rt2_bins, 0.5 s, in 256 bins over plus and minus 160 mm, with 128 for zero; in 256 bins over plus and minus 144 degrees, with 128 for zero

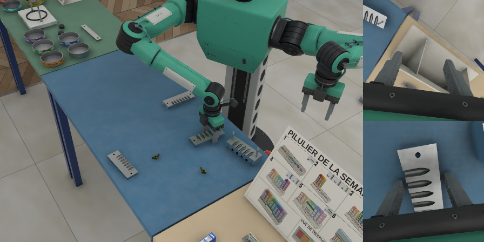R 456 82 15, -1 0 -100, 51 86 -1, 64. L 481 450 320, 0 0 -100, 0 100 0, 66. Camera 1559 564 1187, -64 -36 -68, -50 87 1

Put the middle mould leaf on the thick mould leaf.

0 128 128 127 128 128 128 175 128 128 128 128 128 128 102
